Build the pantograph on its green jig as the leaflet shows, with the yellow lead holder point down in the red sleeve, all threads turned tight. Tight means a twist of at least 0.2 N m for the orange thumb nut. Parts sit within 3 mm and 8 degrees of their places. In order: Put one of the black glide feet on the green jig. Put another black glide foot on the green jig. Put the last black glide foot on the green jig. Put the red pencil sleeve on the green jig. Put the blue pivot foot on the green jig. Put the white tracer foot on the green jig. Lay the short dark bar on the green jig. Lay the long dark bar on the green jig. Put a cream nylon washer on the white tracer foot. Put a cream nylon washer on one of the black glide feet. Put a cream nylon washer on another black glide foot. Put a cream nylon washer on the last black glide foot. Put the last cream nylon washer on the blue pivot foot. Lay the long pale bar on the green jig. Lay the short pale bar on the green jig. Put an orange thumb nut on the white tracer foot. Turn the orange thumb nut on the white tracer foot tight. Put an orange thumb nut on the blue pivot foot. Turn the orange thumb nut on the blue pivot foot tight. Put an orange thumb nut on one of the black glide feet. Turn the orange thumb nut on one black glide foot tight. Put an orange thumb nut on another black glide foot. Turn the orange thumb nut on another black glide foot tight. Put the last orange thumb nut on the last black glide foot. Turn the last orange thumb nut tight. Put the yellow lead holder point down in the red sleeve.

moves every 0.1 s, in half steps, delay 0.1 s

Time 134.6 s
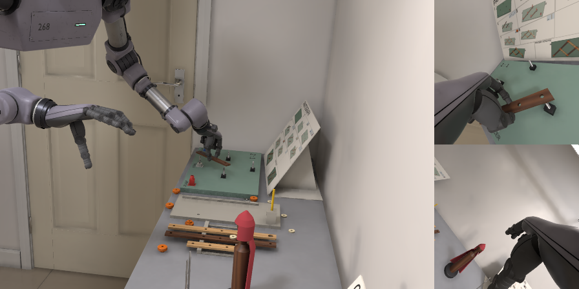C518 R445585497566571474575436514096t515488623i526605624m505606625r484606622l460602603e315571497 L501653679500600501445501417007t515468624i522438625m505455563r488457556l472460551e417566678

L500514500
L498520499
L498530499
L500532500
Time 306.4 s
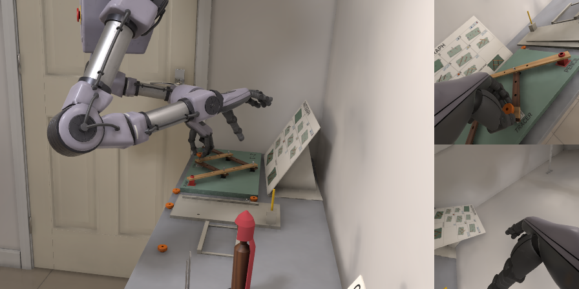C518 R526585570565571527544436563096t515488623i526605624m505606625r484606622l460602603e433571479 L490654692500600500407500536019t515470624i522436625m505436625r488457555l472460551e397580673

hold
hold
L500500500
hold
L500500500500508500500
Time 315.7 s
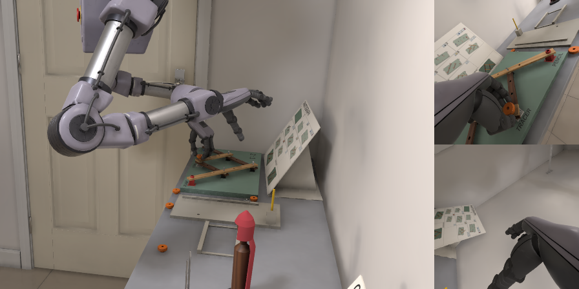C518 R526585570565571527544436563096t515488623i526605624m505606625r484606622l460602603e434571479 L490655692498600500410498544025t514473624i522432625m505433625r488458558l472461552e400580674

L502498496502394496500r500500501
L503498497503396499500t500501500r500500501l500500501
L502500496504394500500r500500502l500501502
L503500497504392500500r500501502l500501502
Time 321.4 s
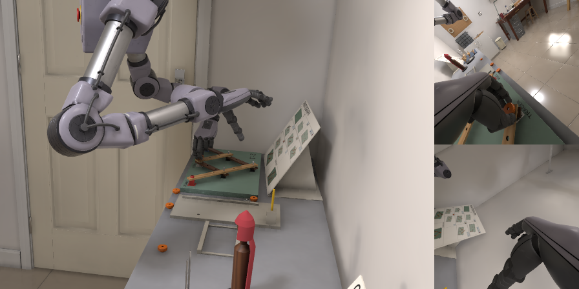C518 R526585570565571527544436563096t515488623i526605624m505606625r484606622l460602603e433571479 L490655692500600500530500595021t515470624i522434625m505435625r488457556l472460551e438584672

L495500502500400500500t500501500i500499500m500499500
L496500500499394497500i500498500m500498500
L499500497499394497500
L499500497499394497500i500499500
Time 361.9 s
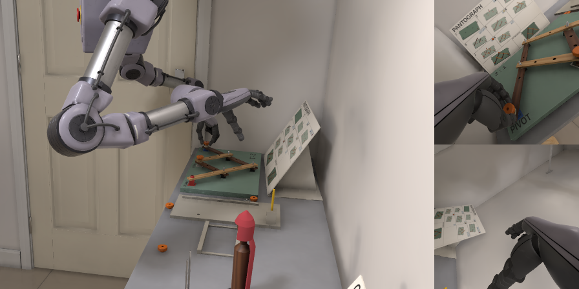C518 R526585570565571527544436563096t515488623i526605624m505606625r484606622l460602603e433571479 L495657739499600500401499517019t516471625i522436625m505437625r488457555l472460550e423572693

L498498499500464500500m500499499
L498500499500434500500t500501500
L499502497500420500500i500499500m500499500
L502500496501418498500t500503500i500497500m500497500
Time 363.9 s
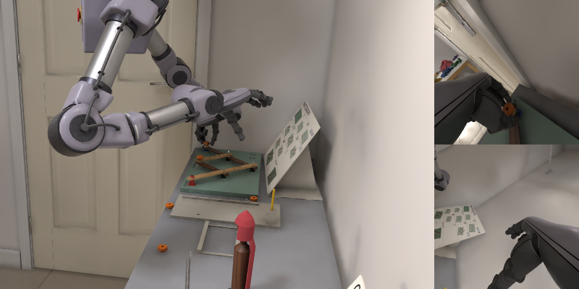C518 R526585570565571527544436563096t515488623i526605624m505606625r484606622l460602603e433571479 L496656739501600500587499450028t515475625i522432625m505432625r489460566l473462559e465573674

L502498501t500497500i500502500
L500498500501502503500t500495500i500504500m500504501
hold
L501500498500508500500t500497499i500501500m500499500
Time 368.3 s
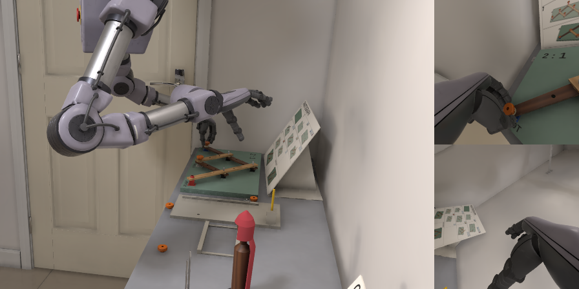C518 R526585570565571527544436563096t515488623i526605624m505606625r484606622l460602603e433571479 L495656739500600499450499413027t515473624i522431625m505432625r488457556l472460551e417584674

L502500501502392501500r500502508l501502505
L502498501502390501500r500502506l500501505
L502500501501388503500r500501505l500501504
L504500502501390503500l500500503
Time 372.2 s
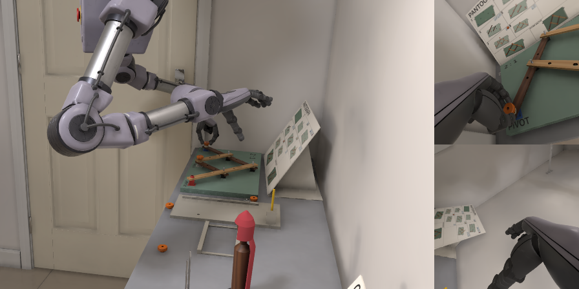C518 R526585570565571527544436563096t515488623i526605624m505606625r484606622l460602603e433571479 L495656739499600501400499497019t515469624i522435625m505436624r488457556l472460551e417574690

L501498498498518499500m500508497
L501500498t501482494
Lt502483494i499509497m500507497
L502500501498500499500t501488497i500506498m500505498
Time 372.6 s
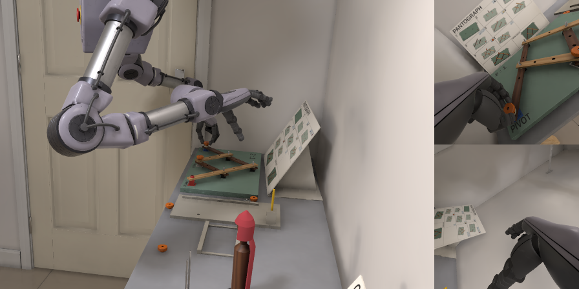C518 R526585570565571527544436563096t515488623i526605624m505606625r484606622l460602603e433571479 L495656739500600501401500517018t515469624i522435625m505436624r488457555l472460551e421572693

Lt500497499i500502499m500501499
L502500501497492501500t500501500i500499500m500499500
L500502500497462501500
L500502500499432502500i500499500m500499500
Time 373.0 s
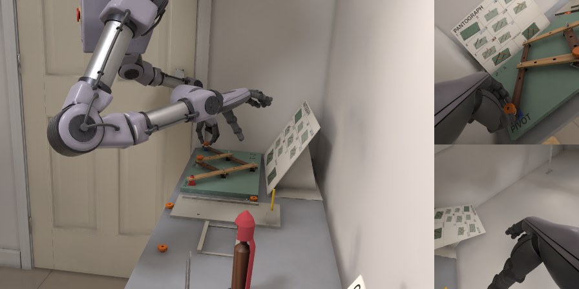C518 R526585570565571527544436563096t515488623i526605624m505606625r484606622l460602603e433571479 L495656739500600500401500515021t515470624i522434625m505435624r488457555l472460551e422572693

L499502497500418500500t500501500i500499500m500499500
L502500496501418498500i500498500m500498500
L503500497503418499500t500502500
L503500499502416501500t500501500i500499500
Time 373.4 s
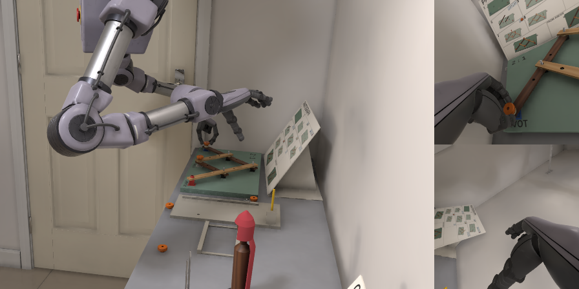C518 R526585570565571527544436563096t515488623i526605624m505606625r484606622l460602603e433571479 L495656739499600498407499462024t515472624i522433625m505434625r488457555l472460551e414578684

L505500498502410501500t500502500r500501503l500501502
L504500500502406501500r500501505l500501504
L504500500504398502500m500499500r500501505l500501504
L502500501504394502500r500501505l500501505
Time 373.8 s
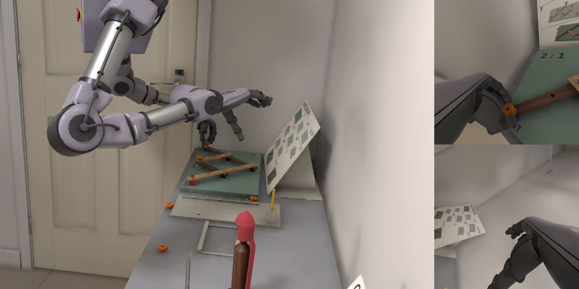C518 R526585570565571527544436563096t515488623i526605624m505606625r484606622l460602603e433571479 L496656739500600498448498415026t515473624i522432625m505433625r488458558l472461553e418584674

L502500501504388502500t500501500r500501505l500501504
L502500501501390503500r500501504l500501504
L504498502501390503500r500501503
L504498502501392503500
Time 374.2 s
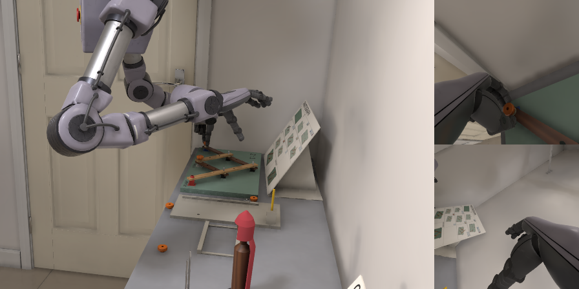C518 R526585570565571527544436563096t515488623i526605624m505606625r484606622l460602603e433571479 L496657739501600499523498403028t514474624i522432625m505432625r489459564l473462558e437586668

L502498501500398504500r500501501
L500498500498412504500
L500498500498444504500
hold
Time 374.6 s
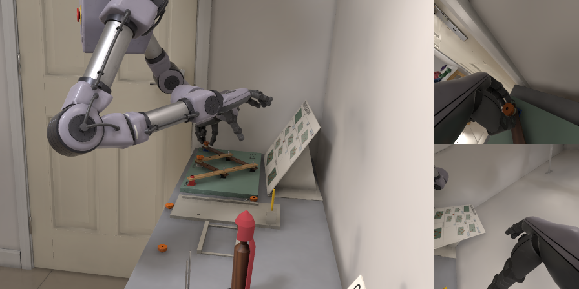C518 R526585570565571527544436563096t515488623i526605624m505606625r484606622l460602603e433571479 L496657739501600499582499442028t514474624i522432625m505432625r489460566l473462559e462576673

L497500497501496503500
hold
L500498500500500500500
hold
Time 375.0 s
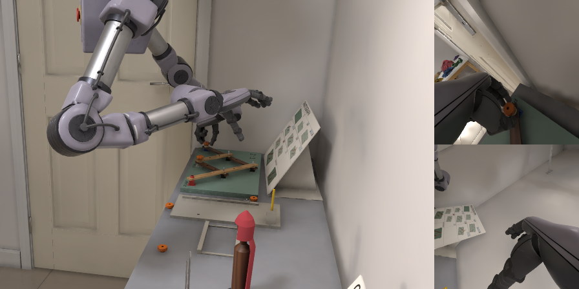C518 R526585570565571527544436563096t515488623i526605624m505606625r484606622l460602603e433571479 L496657739500600500587500450028t514474624i522432625m505432625r489460566l473462559e466573674

hold
Lt501499500i500501500
L499502497502502501500t501496500i500504500m500504500
hold
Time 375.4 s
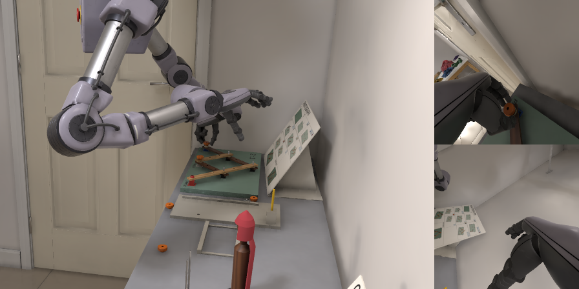C518 R526585570565571527544436563096t515488623i526605624m505606625r484606622l460602603e433571479 L496656739500600499587500450028t515474624i522432625m505432625r489460566l473462559e466573674

L498502499500508500500t500496500i500504500
L500500500500538500500i500501500m500500499
L500500500500574500500t501483495i499507498m500506498r500500498l500500498
L495502496498596499500t503470488i499514495m500512495r500500497
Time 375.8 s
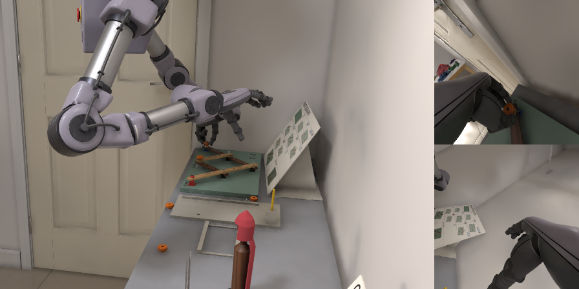C518 R526585570565571527543436563096t515488623i526605624m505606625r484606622l460602603e433571479 L496656739500600500580500440022t515471624i522435625m505435625r489460566l473462559e461577672

L496502498498606499500t503471487i499515494m500513494l500500497
L500500500501610498500t503473488i499517494m500514494r500500497
L498500499501608498500t502475490i499516495m500514495r500500497l500500498
L498500499501612498500t502476491m500513495l500500498
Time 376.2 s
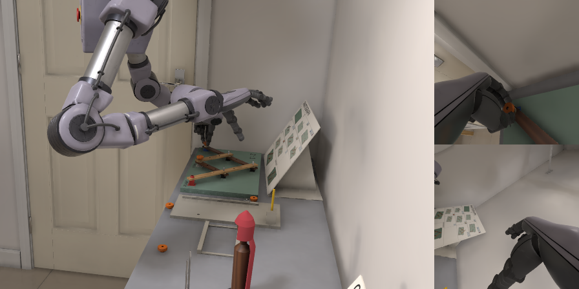C518 R526585570565571527544436563096t515488623i526605624m505606625r484606622l460602603e434571479 L496657739499600499520500402017t516468623i522435625m505436624r489460563l473462556e437586668

L498500499499612497500t502477492i499515496m500512496r500500497l500500498
L498500499499604497500t502479493i499512497m500510497l500499498
L497500501499596497500t501483494i499510497m500508497r500499497l500499498
L497500501498590499500t501487496i499508498m500506498l500499498
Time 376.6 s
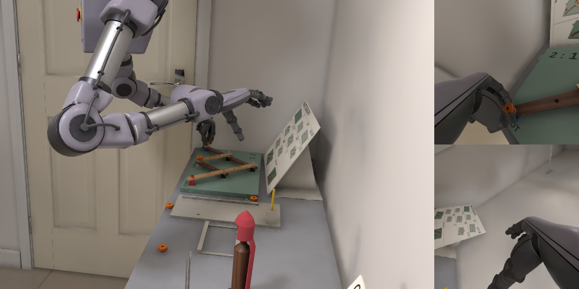C518 R526585570565571527544436563096t515488623i526605624m505606625r484606622l460602603e434571479 L495657739499600500445500417018t515469624i522436625m505436625r489460559l473462554e418584673

L497500501498586499500t500491497i500506498m500504498r500499498l500499498
L497502501498584499500t500492498r500499498
L497502501498582499500m500504499r500499499l500499499
L499500502498584499500t501487497i499508498m500506499r500498499
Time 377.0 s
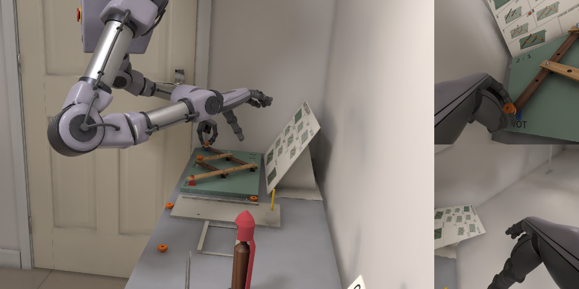C518 R526585570565571527544436563096t515488623i526605624m505606625r484606622l460602603e433571479 L495657739499600501406499465019t515469624i522435625m505436624r488459557l472460552e414578684

L499500502496578498500t501482494i499510497m500508497
L500498500496550498500
Lm500508497
Lt501484495
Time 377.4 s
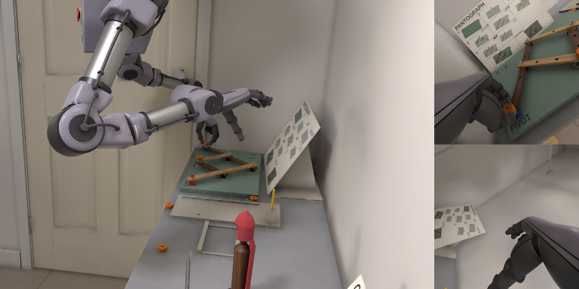C518 R526585570565571527543436563096t515488623i526605624m505606625r484606622l460602603e433571479 L495657739500600500401500516018t515469624i522436625m505436625r488457556l472460551e422572693

L500500500m500507497
L500500500500500500500t501488497i499507498m500505498
Lt500496499i500502499m500502499
L502498501500494500500t500501500i500499500m500499500
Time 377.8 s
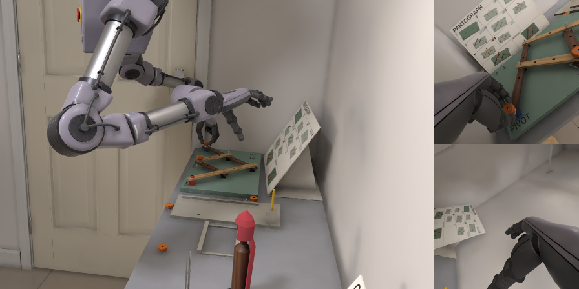C518 R526585570565571527544436563096t515488623i526605624m505606625r484606622l460602603e433571479 L495657739500600500401500517019t515469624i522436625m505436625r488457556l472460551e422572693

L500500500500464500500
L500502500500434500500i500499500m500499500
L499502497500420500500t500501500i500499500m500499500
L502500496500418500500t500502500i500498500m500498500
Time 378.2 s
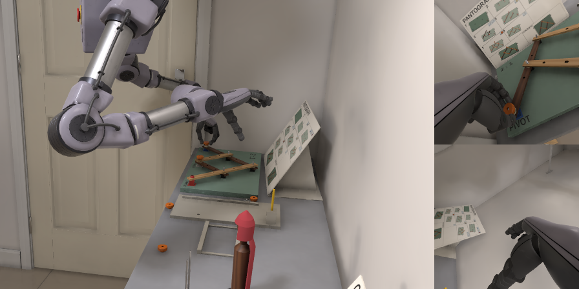C518 R526585570565571527544436563096t515488623i526605624m505606625r484606622l460602603e434571479 L495657739499600500400499493022t515471624i522434625m505434625r488457556l472460551e417574690

L503498497503420499500i500498500
L503500499503416499500i500499500
L503500499503412499500t500501500r500502504l500501503
L503500499502406501500t500501500r500503506l501502505
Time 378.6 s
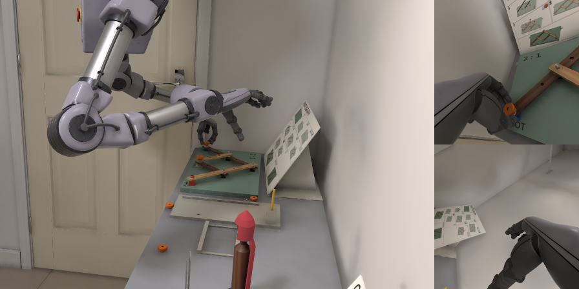C518 R526585570565571527544436563096t515488623i526605624m505606625r484606622l460602603e433571479 L495656739500600499421499438026t515473624i522432625m505433625r488457556l472460551e414581679

L504500500502398501500m500499500r500503507l501502506
L504500500502394501500t500501500r500501506
L504500500504388502500r500500504l500501503
L504500502503390503500r500500503l500500502
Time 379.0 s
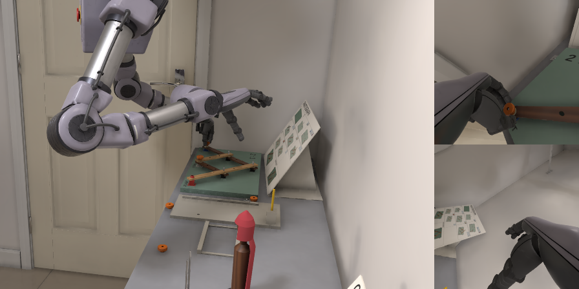C518 R526585570565571527544436563096t515488623i526605624m505606625r484606622l460602603e433571479 L495656739501600498482499402027t515474624i522432625m505432625r489460563l473462557e425586670

L504498502501388503500
L502498501501394503500l500500501
L502498501501398503500
L502498501499408502500
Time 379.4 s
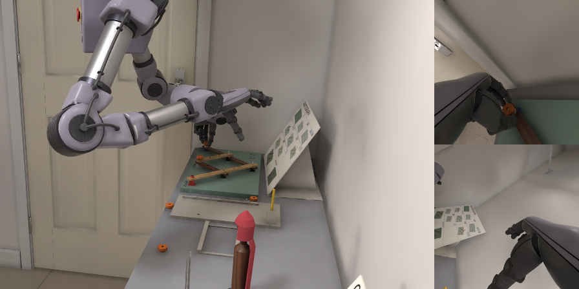C518 R526585570565571527544436563096t515488623i526605624m505606625r484606622l460602603e433571479 L496657739501600500557499418028t515474624i522432625m505432625r489460566l473462559e449583669

L501496498499440502500
L498496499501474503500
hold
L499500497499500502500
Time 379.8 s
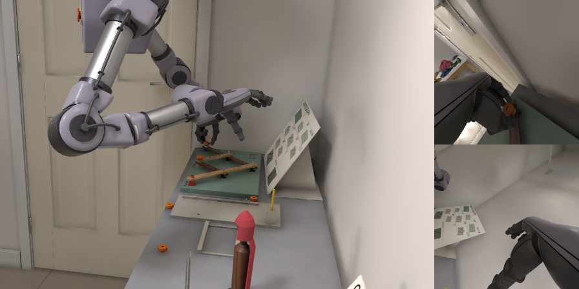C518 R526585570565571527543436563096t515488623i526605624m505606625r484606622l460602603e433571479 L496656739501600500587499450028t515474624i522432625m505432625r489460566l473463559e465574673

L502500501i500501500m500501500
Lt500496500i500504500m500504500
L500500500499500502500
L500500500499502502500t500500501i500499500m500499500
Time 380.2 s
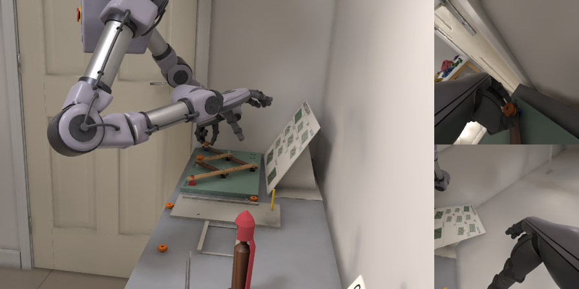C518 R526585570565571527544436563096t515488623i526605624m505606625r484606622l460602603e433571479 L496656739500600500587500450026t515474624i522433625m505433625r489460566l473463559e466573674

L503500499500506500500t501493498i500503499m500502499r500500499l500500499
L501500498500534500500t502482494i499508497m500507497r500500497l500500497
L498502499498568499500t502475491i499513496m500512495
L494502498498592499500t502476491i499514496m500513495r500500497
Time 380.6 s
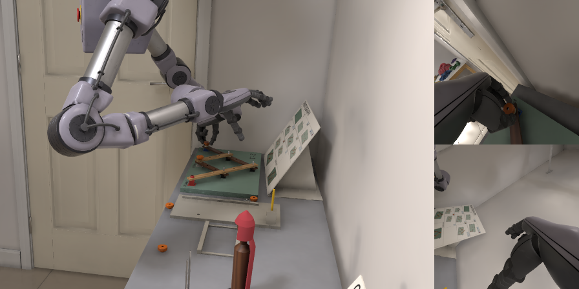C518 R526585570565571527543436563096t515488623i526605624m505606625r484606622l460602603e433571479 L497656739499600500581500442020t515469624i522434625m505434625r489460565l473463558e463576672

L498500499499602497500t502474489i499516495m500514494r500500497l500500498
L500500500501608498500t503471488i499517495m500516494l500500498
L498500499501612498500m500515494r500500497l500500498
L498500499499612497500t503474489i499515495m500514494r500499497l500500498
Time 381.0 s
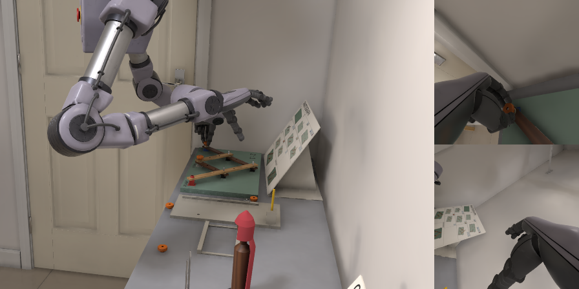C518 R526585570565571527544436563096t515488623i526605624m505606625r484606622l460602603e434571479 L496657739499600499524499403017t515468623i522436625m505436624r489460561l473463555e439586668

L498500499499610497500t502477491i499512496m500511495l500499498
L498500499499604497500t502481494i499510497m500509497r500499498l500499498
L497500501499598497500t501485495i499508497m500507497r500499498l500499498
L499500502499594497500t501487496i499507498m500507498
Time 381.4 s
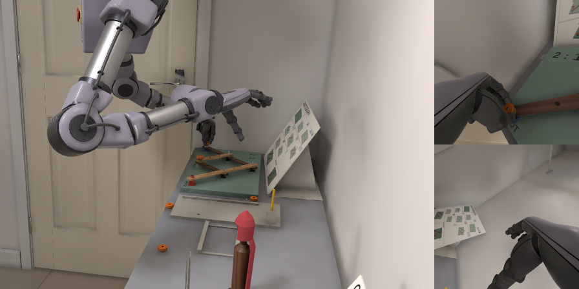C518 R526585570565571527544436563096t515488623i526605624m505606625r484606622l460602603e434571479 L496657738498600500449499414018t515468624i522436625m505436625r488459558l473462553e419585673

L499500502498590499500t501488497i500506499m500506498r500499499l500499499
L499500502496586498500r500499499
L499500502496584498500t501485495i499508498m500507497l500499499
L499500502498582499500t501485495l500499499
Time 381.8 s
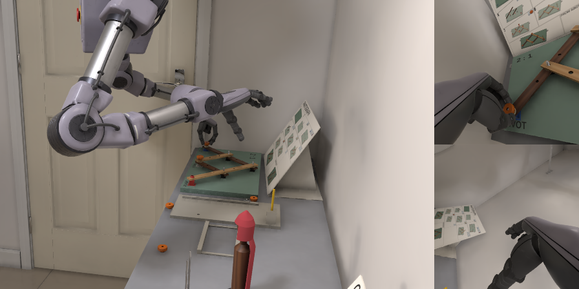C518 R526585570565571527544436563096t515488623i526605624m505606625r484606622l460602603e433571479 L495657739498600500407498464019t515470624i522436625m505436625r488458556l472461551e414578684

L499500502498580499500t501488496i500506498m500505498
L502498501497556497500
Lt501487496
L500500500t501484495i499508497m500507497
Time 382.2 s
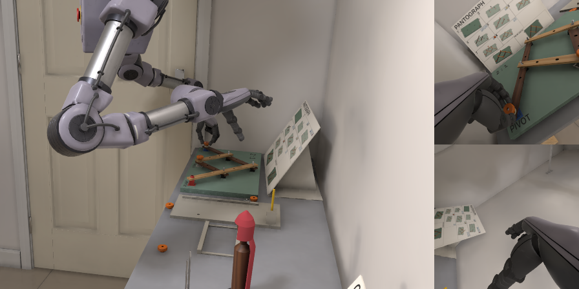C518 R526585570565571527544436563096t515488623i526605624m505606625r484606622l460602603e433571479 L495657739499600500401499515019t515470624i522436625m505436625r488457556l472460550e422572693

Lt501483494i499509497m500508497
Lt501486496i499507498m500506498
Lt500495499i500502500m500502500
L502500501500496500500t500501500i500499500m500499500
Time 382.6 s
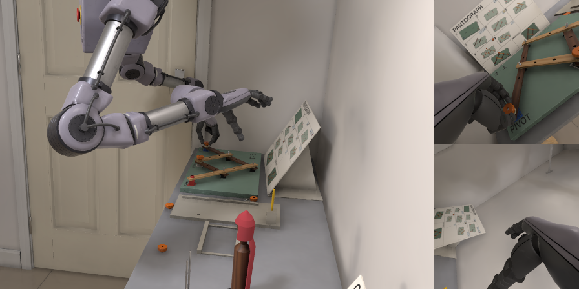C518 R526585570565571527544436563096t515488623i526605624m505606625r484606622l460602603e433571479 L495657739500600499401500517018t515469624i522436625m505436625r488457556l472460550e423572693

L500500500502468501500
L498502499502438501500t500501500i500499500m500499500
L497502497500420500500i500499500m500499500
L502502496500416500500t500501500i500498500m500498500
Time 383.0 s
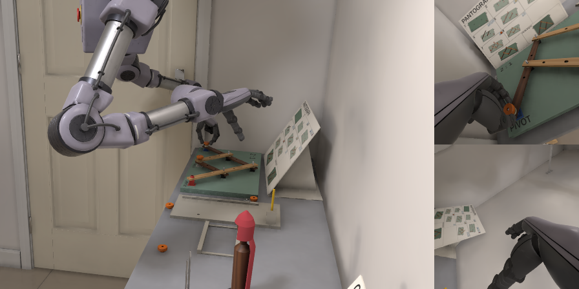C518 R526585570565571527544436563096t515488623i526605624m505606625r484606622l460602603e434571479 L495656739499600500400499494022t515471624i522434625m505434625r488457556l472460550e417574690

L504500500503416499500
L503500497503414499500m500499500
L503500497503412499500
L503500499502406501500
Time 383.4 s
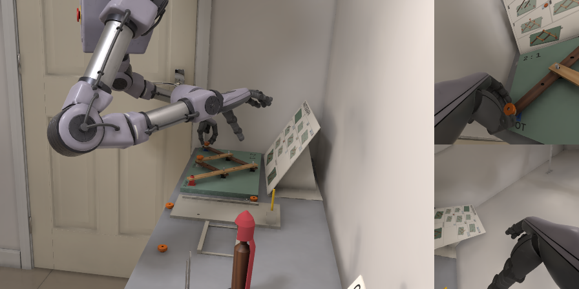C518 R526585570565571527544436563096t515488623i526605624m505606625r484606622l460602603e433571479 L495656739499600499421499438025t515472624i522433625m505433625r488457556l472460550e415581679

L503500499504398502500t500501500r500501503l500501503
L502500501504390502500r500501505l500501504
L503500499504392502500r500501505l500501504
L502500501502390501500t500501500i500499500m500499500r500501505l500501504
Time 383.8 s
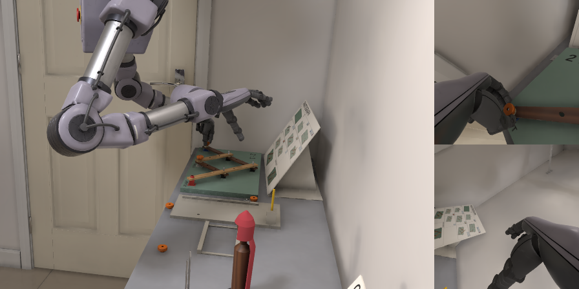C518 R526585570565571527544436563096t515488623i526605624m505606625r484606622l460602603e433571479 L496656739500600499482499402026t515473624i522432625m505433625r488458558l472461553e426586670

L502500501501388503500r500501505l500501504
L502500501501394503500t500501500r500501504l500501504
L502498501501404503500
L500498500500412504500r500500501
